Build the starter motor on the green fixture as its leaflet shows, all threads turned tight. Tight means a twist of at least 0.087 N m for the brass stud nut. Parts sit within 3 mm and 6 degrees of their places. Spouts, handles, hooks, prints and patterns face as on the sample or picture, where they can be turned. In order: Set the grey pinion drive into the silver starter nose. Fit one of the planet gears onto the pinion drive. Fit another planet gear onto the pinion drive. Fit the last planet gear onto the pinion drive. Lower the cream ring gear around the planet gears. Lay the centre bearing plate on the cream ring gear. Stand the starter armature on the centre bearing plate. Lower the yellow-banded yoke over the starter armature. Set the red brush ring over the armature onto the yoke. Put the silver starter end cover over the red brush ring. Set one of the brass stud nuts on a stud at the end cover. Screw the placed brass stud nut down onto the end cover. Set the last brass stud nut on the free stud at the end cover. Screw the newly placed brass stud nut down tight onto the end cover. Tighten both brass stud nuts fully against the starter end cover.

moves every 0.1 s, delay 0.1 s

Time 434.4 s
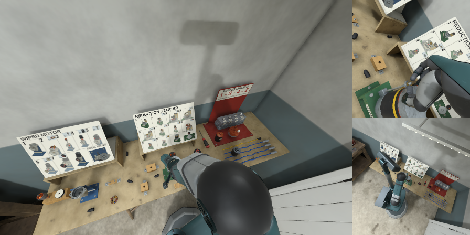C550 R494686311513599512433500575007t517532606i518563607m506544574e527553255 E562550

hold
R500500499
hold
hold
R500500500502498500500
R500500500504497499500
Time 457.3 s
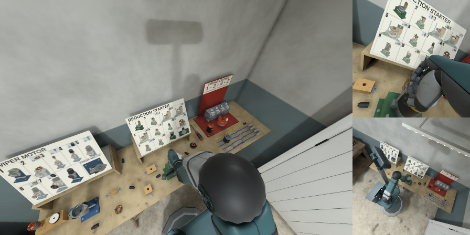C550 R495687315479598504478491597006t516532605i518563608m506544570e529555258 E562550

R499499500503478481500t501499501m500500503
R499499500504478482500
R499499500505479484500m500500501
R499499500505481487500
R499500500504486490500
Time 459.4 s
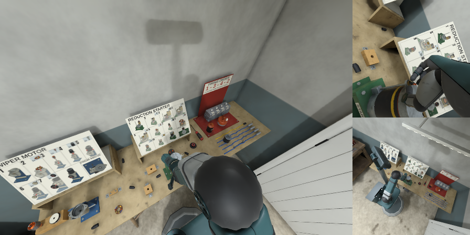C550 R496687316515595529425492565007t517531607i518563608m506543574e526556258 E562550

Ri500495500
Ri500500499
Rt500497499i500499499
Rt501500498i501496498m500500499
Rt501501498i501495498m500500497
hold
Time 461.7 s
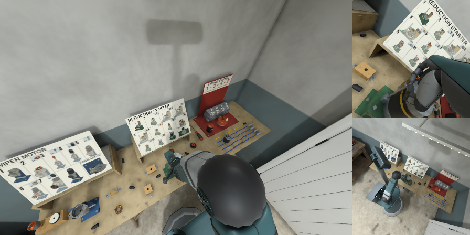C550 R495688315493599507460490591000t516536605i519556607m506544566e527556259 E562550

R502505498496515512500
R502505498496515512500
R502505498497514512500t505513493i503486492m500500499
R501505498497513512500
R501505498498511510500t506514492i503485491m500501498
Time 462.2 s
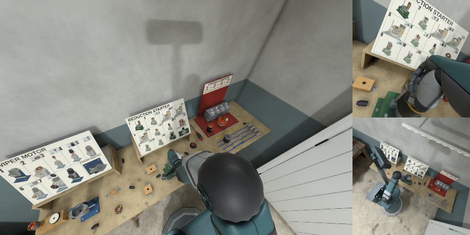C550 R494688315472596505486491599000t515536605i518557608m507544565e528557260 E562550

R501504498499508507500
R501504498499505504500t506515492i503484490
hold
hold
R500502499t505512494i502487492
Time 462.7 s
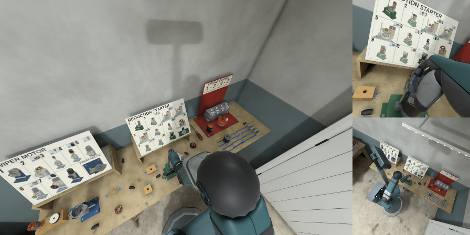C550 R494688315464593507497492600000t515536605i519557608m507545563e528558261 E562550

R500500499t502504498i501495498
R500499498t500499500i500501500
Rt500496500i500503500
R500499499501498498500t499495500i499504499
R500499500501496495500t499497500
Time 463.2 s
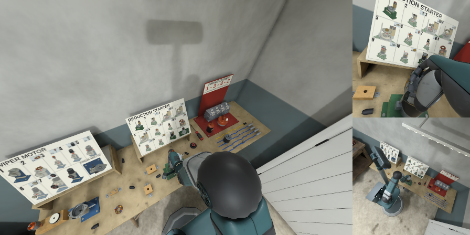C550 R495688314464593506497492600003t516534605i519559608m507545563e528557261 E562550

R500498501501492492500t500499501i499503500m500499504
R500497501501489489500t501500501m500500506
R499497500502486486500t502500501m500500506
R499498500502483484500m500500506
R500499500502482484500m500499505
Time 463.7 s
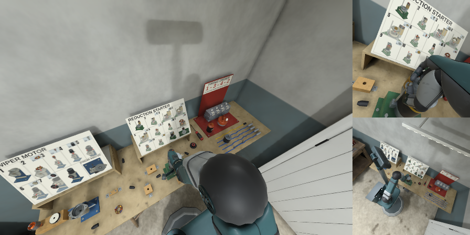C550 R495687314481598504476492597007t517532606i518562608m507545570e528555258 E562550

R499499501502481484500t501499500
R499500500503481485500
R499499500504481486500
R499499499505483488500
R499499500505485490500
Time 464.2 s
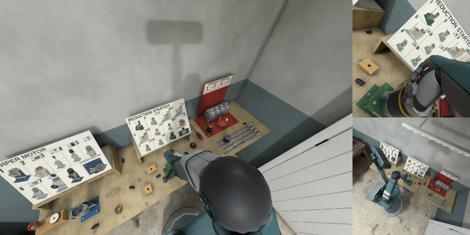C550 R496687315507599508444497583007t518531606i518563608m507544574e528554257 E562550

R500500500504489492500
R500500500502492495500
R500500499501496497500
hold
hold
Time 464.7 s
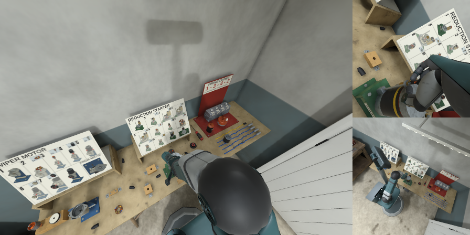C550 R496686315515598514432500573007t518531606i518563608m507544574e527554256 E562550

hold
R501493500
R503486501500501500500
R511484506500503500500
R520487511500505500500
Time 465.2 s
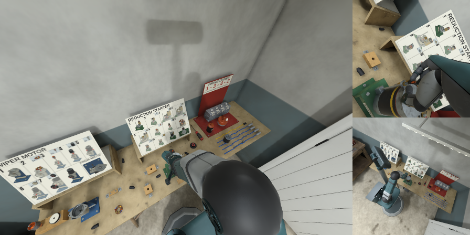C550 R498682316515598514433500574007t518531606i518563608m507544574e530551254 E562550

R527493514500507500500
R530497516500508500500
R531500516500508500500
R530502516500508500500
R525507513500506500500
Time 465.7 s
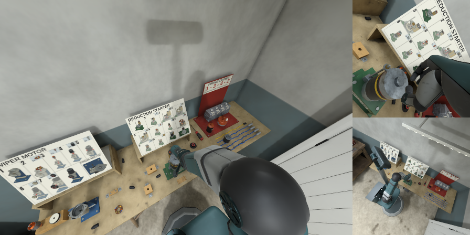C550 R512681324517598512444500583007t518531606i518563608m507544574e536551256 E562550

R518512509500504500500
R510514505
R504513502
R502508500
hold
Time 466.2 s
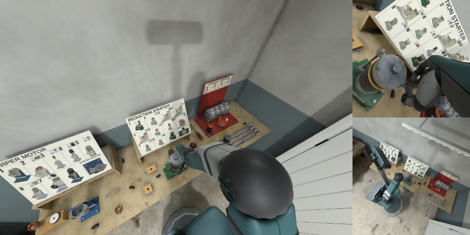C550 R517686326518598511447500585007t518531606i518563608m507544574e537555261 E562550

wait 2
R500500500500500500500
hold
R500500500502499499500
R500500500504497499500
R500500499506495498500
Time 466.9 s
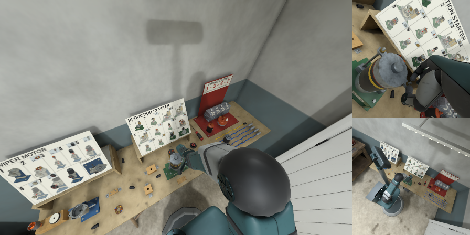C550 R517687326518597514445498584007t518531606i518563608m507544574e537555261 E562550

R500501499508494497500
R500502499508494497500
R500503499506496498500
R499502500503498499500
hold
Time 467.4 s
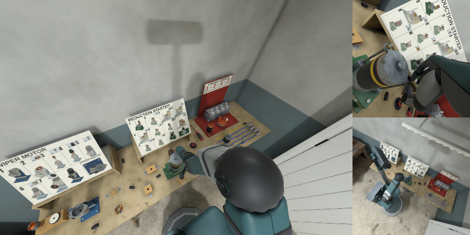C550 R517687326520594526439492578007t518531606i518563608m507544574e536556263 E562550

R500499500
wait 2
R500500500
Rt500505500i500495500
hold
Ri501495500
Ri501495500
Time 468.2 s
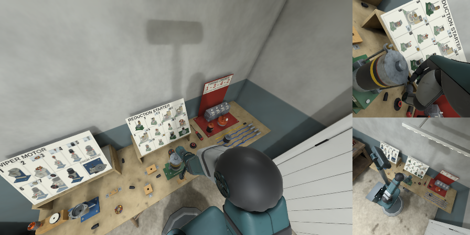C550 R517687327520594526438492578001t518535606i518559608m507544574e536556263 E562550

Rt500501500i500499500
Rt500497500i500499499
Rt500500499i500496498m500500499
Rm500500498
Rt500502499m500500497
Rt500503499i501495498m500500497
Rm500500497
